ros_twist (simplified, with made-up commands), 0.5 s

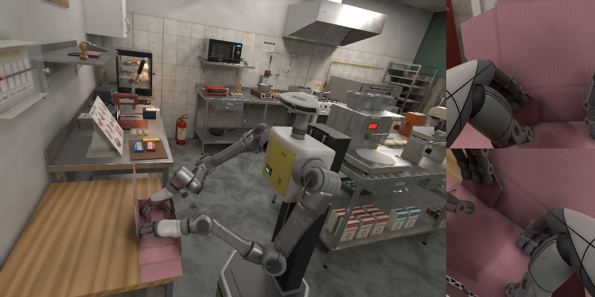R 656 -58 18, 0 1 -100, 100 1 0, 56, tips 13 14 134, 25 88 135, 6 85 135, -12 89 131. L 698 60 47, 54 -47 -70, -84 -28 -46, 33, tips 15 -26 134, 25 -76 136, 6 -74 135, -11 -76 131. Base. Camera 731 831 785, -33 -85 -40, -94 31 13

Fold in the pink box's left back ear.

right_twist: {linear: {x: 0.000, y: 0.000, z: 0.000}, angular: {x: 0.00, y: 0.00, z: 0.00}}
right_gripper: {position: 0.056}
right_thumb: {thumb_x: 0.000, thumb_y: -0.007, thumb_z: 0.000}
right_index: {index_x: 0.000, index_y: 0.003, index_z: -0.001}
right_middle: {middle_x: 0.000, middle_y: 0.002, middle_z: -0.001}
right_ring: {ring_x: 0.000, ring_y: 0.000, ring_z: 0.000}
left_twist: {linear: {x: -0.071, y: 0.114, z: 0.036}, angular: {x: -0.36, y: 0.42, z: -0.40}}
left_gripper: {position: 0.030}
left_thumb: {thumb_x: 0.000, thumb_y: -0.006, thumb_z: -0.002}
left_index: {index_x: 0.000, index_y: 0.005, index_z: 0.000}
left_middle: {middle_x: 0.000, middle_y: 0.002, middle_z: 0.001}
left_ring: {ring_x: 0.000, ring_y: 0.003, ring_z: 0.000}
cmd_vel: {linear: {x: 0.000, y: 0.000}, angular: {z: 0.000}}
